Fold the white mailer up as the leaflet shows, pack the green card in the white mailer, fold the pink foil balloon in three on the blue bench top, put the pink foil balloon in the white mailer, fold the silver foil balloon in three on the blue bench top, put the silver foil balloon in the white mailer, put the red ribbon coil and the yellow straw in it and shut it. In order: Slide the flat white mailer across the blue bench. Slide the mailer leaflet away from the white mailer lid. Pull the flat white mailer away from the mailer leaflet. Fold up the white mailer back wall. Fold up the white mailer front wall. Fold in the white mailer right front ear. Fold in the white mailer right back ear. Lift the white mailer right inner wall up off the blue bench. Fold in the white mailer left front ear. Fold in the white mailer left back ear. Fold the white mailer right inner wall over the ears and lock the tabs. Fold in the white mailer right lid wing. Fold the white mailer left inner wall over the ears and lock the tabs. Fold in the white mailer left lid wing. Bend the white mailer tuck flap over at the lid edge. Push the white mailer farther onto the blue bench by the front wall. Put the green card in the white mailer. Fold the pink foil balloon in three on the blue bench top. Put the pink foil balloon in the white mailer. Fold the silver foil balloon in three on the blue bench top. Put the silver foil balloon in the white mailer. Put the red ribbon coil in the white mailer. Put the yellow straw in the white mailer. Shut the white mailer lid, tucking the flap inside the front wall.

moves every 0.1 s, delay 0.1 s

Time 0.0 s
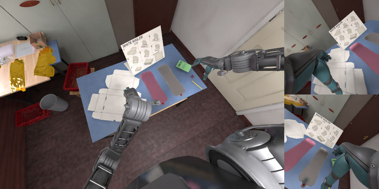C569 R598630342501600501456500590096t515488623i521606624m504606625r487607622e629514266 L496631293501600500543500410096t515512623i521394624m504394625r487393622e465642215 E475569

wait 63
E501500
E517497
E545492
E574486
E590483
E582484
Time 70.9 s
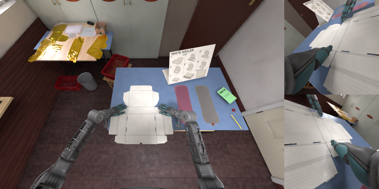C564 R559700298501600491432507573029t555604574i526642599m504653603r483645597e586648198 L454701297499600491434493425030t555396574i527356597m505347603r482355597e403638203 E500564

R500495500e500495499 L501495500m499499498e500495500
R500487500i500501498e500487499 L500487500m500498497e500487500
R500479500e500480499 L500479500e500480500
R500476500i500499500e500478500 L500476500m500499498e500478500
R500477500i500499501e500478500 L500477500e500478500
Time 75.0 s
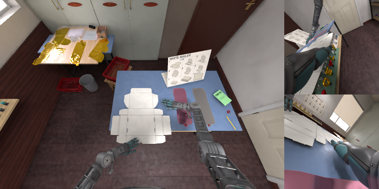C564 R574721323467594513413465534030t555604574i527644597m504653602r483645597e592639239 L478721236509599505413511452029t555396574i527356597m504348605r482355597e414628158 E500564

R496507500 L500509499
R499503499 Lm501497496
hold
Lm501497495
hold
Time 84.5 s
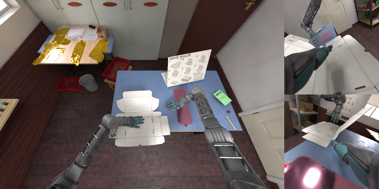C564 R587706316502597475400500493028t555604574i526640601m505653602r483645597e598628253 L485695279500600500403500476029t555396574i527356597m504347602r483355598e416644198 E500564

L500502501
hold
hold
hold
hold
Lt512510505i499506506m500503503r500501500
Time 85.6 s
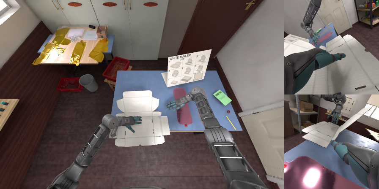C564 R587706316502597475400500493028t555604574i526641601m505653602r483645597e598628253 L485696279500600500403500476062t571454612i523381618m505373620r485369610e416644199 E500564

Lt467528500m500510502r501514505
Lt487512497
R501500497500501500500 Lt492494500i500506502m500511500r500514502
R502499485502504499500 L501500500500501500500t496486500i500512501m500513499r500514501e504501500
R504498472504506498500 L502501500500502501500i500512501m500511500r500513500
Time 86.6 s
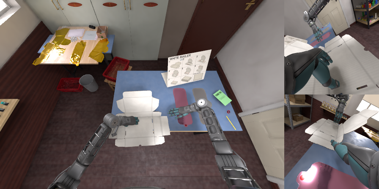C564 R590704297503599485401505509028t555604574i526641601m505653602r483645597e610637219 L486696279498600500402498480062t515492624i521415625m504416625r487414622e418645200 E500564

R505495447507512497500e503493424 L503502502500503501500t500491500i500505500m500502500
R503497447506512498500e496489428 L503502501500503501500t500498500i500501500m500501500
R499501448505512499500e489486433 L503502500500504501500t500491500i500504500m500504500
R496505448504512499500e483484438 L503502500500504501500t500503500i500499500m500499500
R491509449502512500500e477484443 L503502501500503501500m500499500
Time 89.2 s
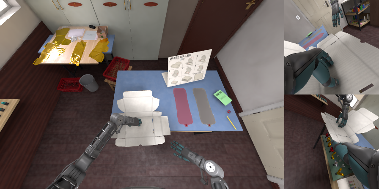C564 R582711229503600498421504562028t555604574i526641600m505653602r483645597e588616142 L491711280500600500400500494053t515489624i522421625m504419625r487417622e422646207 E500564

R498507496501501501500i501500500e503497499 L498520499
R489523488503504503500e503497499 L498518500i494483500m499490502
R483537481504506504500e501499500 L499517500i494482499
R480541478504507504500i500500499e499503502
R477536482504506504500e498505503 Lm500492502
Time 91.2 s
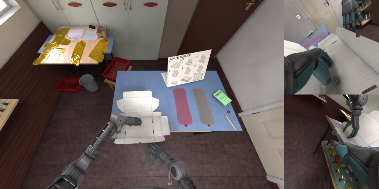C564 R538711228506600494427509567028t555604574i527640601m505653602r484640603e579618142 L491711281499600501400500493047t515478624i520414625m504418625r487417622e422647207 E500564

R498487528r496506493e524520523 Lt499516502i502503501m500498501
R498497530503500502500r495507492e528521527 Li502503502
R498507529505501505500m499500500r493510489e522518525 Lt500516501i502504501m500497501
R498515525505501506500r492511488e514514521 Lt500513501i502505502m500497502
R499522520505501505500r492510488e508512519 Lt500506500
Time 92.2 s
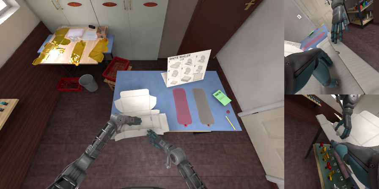C564 R536715248498600505426495568030t555604574i526640601m505657597r484648593e594630159 L491711283500600502400500492056t515490625i519419626m503419626r487417622e422647207 E500564

Lm500496501
Rm500497505r492502497
R499505502m499495507r493499500 Li504501500m501497500
Rm499493509r494499501
R499500499494501496500m499492509r496496505
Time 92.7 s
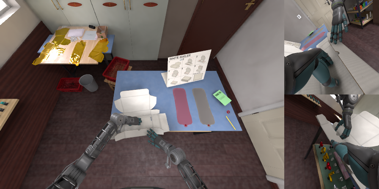C564 R536716248497600505426495567030t555604574i526640601m506658597r479651589e594630159 L491711282500600502400500492055t515489625i521420626m503417626r487417622e422647207 E500564

R500489493492501494500m498492508r497496505 Li502500501
R501480485491500492500m498493507
R503478477491500492500r498497503 Li501500501
R503482472491501493500m500502498r499497503 Lm500500501
R503490468493501494500m500504496r500497503 Li500500501
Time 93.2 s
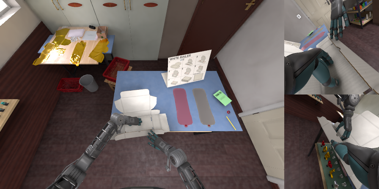C564 R536708243504600498426505567026t555604574i526641601m504649606r477647594e591627154 L491711282499600501400499492057t515489625i523419625m504416625r487417622e422647207 E500564

R507496469495500495500r500498502
R518499474496501496500r503499502 Lm501501501
R532498481497502497500r505500501e517481490
R543496487497502498500e527480494 Li500500502
R545495492496504501500e531481499 Lm501502502
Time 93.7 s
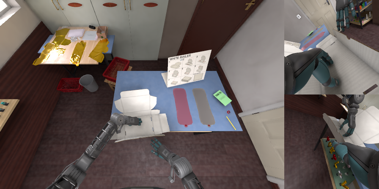C564 R545704230512599489429516568028t555604574i526641601m504653603r480644598e593618145 L491711282499600501400499492057t515489625i522419625m504416625r487417622e422647207 E500564

R537496497495508505500 Li500499501m501502501
R527496501495511508500 Li500498501
R521496503495513510500
R520497503494514511500 Li500497501
R520498502494514512500 Li500497500m500502500
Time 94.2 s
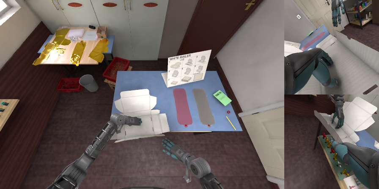C564 R562702230500598480439515577028t555604574i526641601m504653602r482644598e606610146 L491711282500600501400500492056t515489625i521419626m504417626r487417622e422647207 E500564

R519498503494513512500
R517498504495513512500 Li500497500
R513498506496514512500 Li500496501
R509498508498514512500
R506498511499514512500e496505500
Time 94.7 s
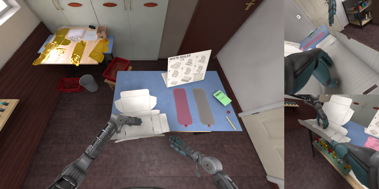C564 R570700233472593474457512589028t555604574i526641601m504653602r482644598e613607149 L491711282499600501400500493056t515489625i521419625m504417625r487417622e422647207 E500564

R503499513501514513500e492508499 Li500495501m501503501
R500499514501513513500e489510499
R499499514502513513500
R499499514502514513500
R499499513502514513500 Li500494501
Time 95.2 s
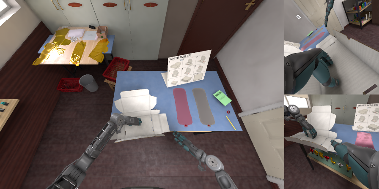C564 R571699242446583486479503598028t555604574i526641600m504653602r482644598e609611149 L491711282499600501400499493056t515489625i521419625m504417625r487417622e422647207 E500564

R499499511501511510500
R500500505500506505500 Lm501504500
hold
Li501494500
Li501494500
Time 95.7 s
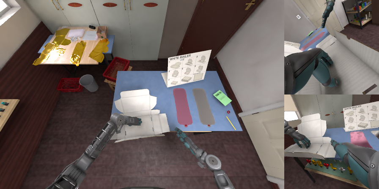C564 R570698247433574496495500600028t555604574i526641600m504653602r482644598e603616149 L491711282499600501400500493055t515489625i520418626m505418625r487417622e422647207 E500564

Li501494500
Lm499501501
R500501496 Li501494501
Lm499500501
R500501497 Li502494501
R500501498
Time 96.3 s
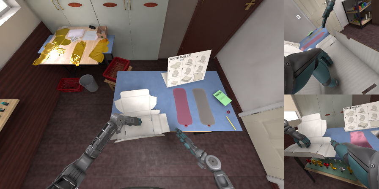C564 R570698247433574496494500600028t555604574i526641600m504653602r482644598e603615148 L491711282499600501400499493055t515489625i520418625m505419625r487417622e422647207 E500564

Lm499499501
hold
Rt504498501i500501499
Rt520479513i498492508m500493507r501498502 Lm498499501
Rt521450532i497483515m500480516r502488511 Li503494501m498498501
Rt497421545i496473520m500468518r504475519
Rt452408539i496473516m500466514r504469519
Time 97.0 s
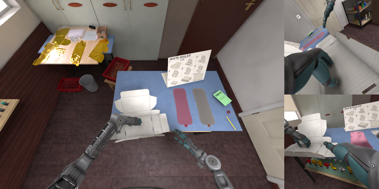C564 R570698246433574496494500600046t576574594i524630611m504640614r484638605e603615148 L491711282499600501400499493056t515489625i521417625m504419625r487417622e422647207 E500564

Rt442428520i497481510m500475508 Lm499498501
Rt455460504i499490504m500485504r502485506
Rt480483497 Li502495502
Rt493494498 Lm500498501
Rt497497499 Lm500497501
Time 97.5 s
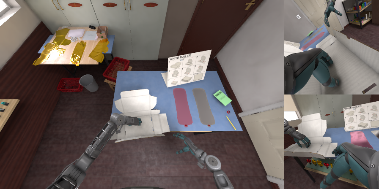C564 R570698246433574496494500600096t517490624i521606624m504607625r488607621e603615148 L491711282499600501400499493056t515489625i521417626m503418625r487417622e422647207 E500564

Rt498501500i500499501m500498500r500499500 Li502496501
R501500497500500502500t499511501i500483501m500488500r500488500
R500501496500500506500m500488500 Li501496500
R499501496499500509500t500514501i500487500m500488500r500489500 Lm500499500
R499501496499500510500t500512500i500489500m500488500r500489500 Lm501500500
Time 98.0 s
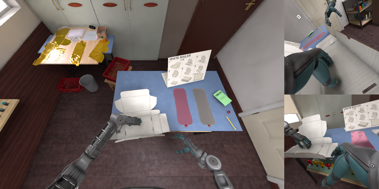C564 R569698246429570496494499600079t515498624i521590625m504596625r488596622e602616149 L490711282500600501400500493057t515489625i522417626m503417626r487417622e422647207 E500564

R499501495500500509500t500512500i500487500m500488500r500488500 Li501496500
R499501495500500509500t500511500i500489500m500488500r500489500
R499501496499500509500t500510500i500495500m500489500r500489500
R499501496499500509500t500504500i500498500m500499500
R498501496499499509500t501514498i500491499m500497499 Li500496501
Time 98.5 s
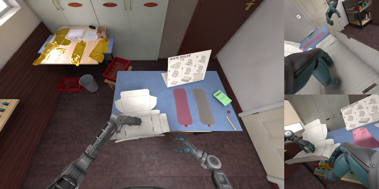C564 R568698245418557496495500600048t515515625i521577625m504579626r488580622e600620151 L491711282499600501400499493057t515489625i522417625m504417625r487417622e422647207 E500564

R498501495499500510500t500501500i500498500m500498500 Li500496501m501500501
R499500496500500507500t501511498i500494499m500493499
R500500497500500503500t499496500i500505500m500498500 Li500496501
Lm501501501
Rt499494501i500505501
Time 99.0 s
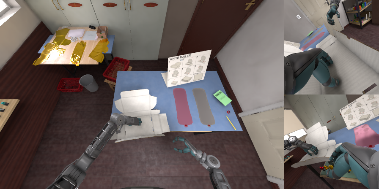C564 R567698244412547495494500600037t515522623i521573625m504575625r488577622e598623153 L491711282499600501400499493056t515489625i521418625m504417625r487417622e422647207 E500564

hold
R496504501499498504500
R489510505499495511500 Li499496500m501500500
R479514508499494513500
R468515507499495510500
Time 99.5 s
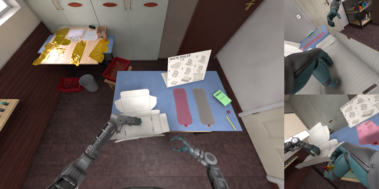C564 R563700246408538491490500599044t515517624i521576626m504576625r488577622e598627157 L491711282499600501400499493056t515489625i521418625m504418625r487417622e422647207 E500564

R462514508499497506500 Li500496501
R462511512 Lm500500501
R470507520e492512514
R480503528
R483500529
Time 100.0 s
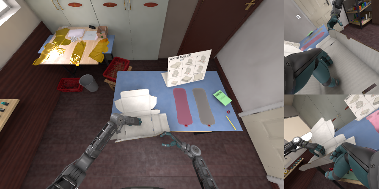C564 R545705254406530487486500599044t515517624i521576626m504576625r488577622e592636166 L491711282499600501400499493056t515489625i520418625m504418625r487417622e422647207 E500564

R476500524t500502500i500498500m500500501r500498500
R470500513t500506500i500495500m500496500r500495500
R468500504i500495500m500495500r500495500 Li501495502
R475500498t500505500i500495500m500495500r500495500
R485501495t500504500i500495500m500495500r500495500 Lm500499502
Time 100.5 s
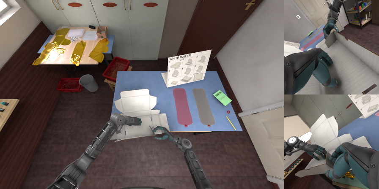C564 R532705263406531487486500599033t515523624i521570625m504572625r488572622e588641173 L491711282499600501400499493056t515489625i520418625m504418625r487417622e422647207 E500564

R493501494t500504500i500501500m500495500r500495500
R495501494t500504500i500502500m500495500r500495500 Lm500500501
R495501494t500504500m500495500r500495500 Li502495500
R494500494t500504500m500501500r500495500
R495500495t500505500r500495500e502499498 Lm499499500
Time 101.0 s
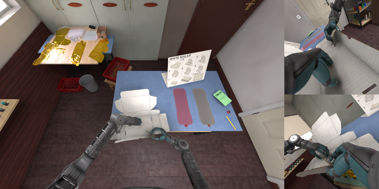C564 R527705261406531487486500599025t515528624i521570625m504566626r488565622e585641172 L491711282499600501400500493056t515489625i521418626m505418626r487417622e422647207 E500564

R495500495r500499500e505499499
R495501494t501505498i500497499m500497499r500498499e504499499
R494501494t502514495i500491498m500493498
R495500496t503523491i499486496m500491497r500496499 Li501495501
R498500497t503522491i499487497m500493498
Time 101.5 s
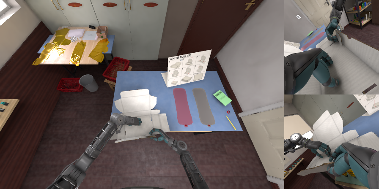C564 R524705260406531487486500599012t515537622i521564624m504563624r488563622e586640171 L491711282499600501400499493056t515489625i521418625m504418625r487417622e422647207 E500564

Rt502517493i500491497m500494498r500496499
Rm500493498r501494498
Ri500491498m501492498
Rt502516493i499491497
Rr500495499
R500500497t501508497i500496499m500496499r500498499
R501500497t500500499i501501500m499501500r500501500
R503501497t500498500i501503500m499503500r500502500
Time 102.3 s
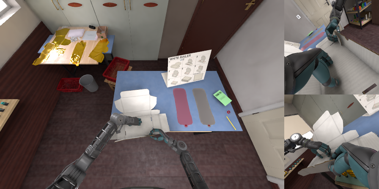C564 R524705260406531487487499599004t516541621i520559623m505561624r487563622e586640171 L491711282499600501400499493056t515489625i521418625m504418625r487417622e422647207 E500564

R503501498
R504501499i500501500
R505500499i500499500r500501500
R511499499t500483502i500512501m500511500r501509500 Li502495500
R520498500t500477502i500513501m500512500r500512499
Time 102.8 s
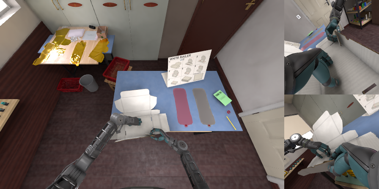C564 R526705260406531487486500599010t515538622i521562624m504565625r487566622e586640171 L491711282499600501400499493056t515489625i521418625m504417625r487417622e422647207 E500564

R527498501t500478502i500514502
R529498502t500490501i500507501r500504500
R529497504t500498500i500502500 Li502495501
R531496506m500500501
R533495514t500501500
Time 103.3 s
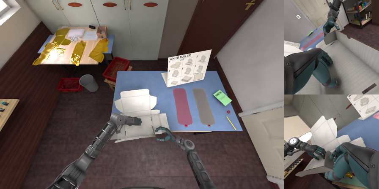C564 R538704262406531487486500599046t515516624i521577625m504577625r488577622e592639172 L491711282499600501400499493056t515489625i521417625m504417625r487417622e422647207 E500564

R536495525
R534494534
R528494539 Li502496502
R517497543e510507538
R505499547e504508543
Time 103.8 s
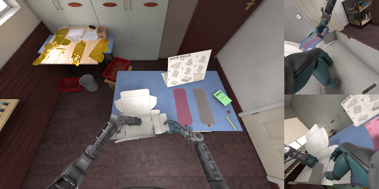C564 R555700277406531487486500599044t515517624i521576625m504576626r488577622e599641184 L491711282499600501400499493056t515489625i521418625m504418625r487417622e422647207 E500564

R497500549e498508546
R494500550
R494501550
R494501550
R492502550
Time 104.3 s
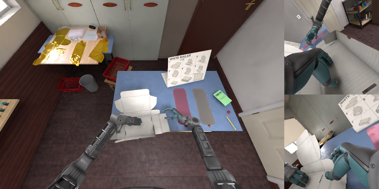C564 R555700305406530487486500599044t515517624i521576625m504576626r488577622e598644209 L491711282499600501400500493056t515489625i521418626m504417626r487417622e422647207 E500564

R490503548 Li501495500
R481506533
R470510511500500499500
R466512490
R471510477
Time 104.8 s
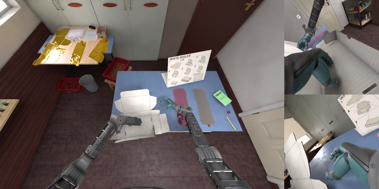C564 R546702325406531487486500599044t515517624i521576625m504576626r488577622e588643231 L491711282499600501400499493056t515489625i521418625m504418625r487417622e422647207 E500564

R481507468
R490504462e506507461 Li501496501
R490501463 Lm500501501
R483500468t499500501m500498500r500499500
R474501477t500503501i500496501m500494500r500495500
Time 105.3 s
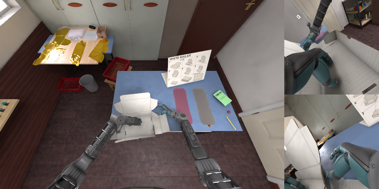C564 R535705310406532487486500599042t515519624i521576625m504576626r488577622e588647215 L491711282499600501400500493056t515489625i521418625m504418625r487417622e422647207 E500564

R471501486t500503500i500496500
R477501493t500505500i500495500m500494500r500495500
R487500498t500505500i500494500m500494500r500495500 Lm501500501
R493500500t500501500m500494500r500495500
R494501500t501498500i500501500m500494500r500495500e502500503
